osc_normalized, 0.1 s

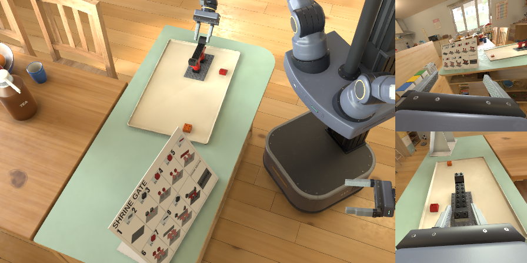R 398 -487 841, 58 55 -60, 69 -73 0, 46. L 385 479 986, 78 -61 -16, -62 -71 -33, 110. Base. Camera 979 804 2220, -20 -52 -83, -89 46 -7

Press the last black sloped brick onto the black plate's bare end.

[0.039, 0.038, 0.034, -0.011, 0.005, -0.001, 0.89, 0.000, 0.000, 0.000, 0.000, 0.000, 0.000, -1.00, 0.000, 0.000, 0.000]
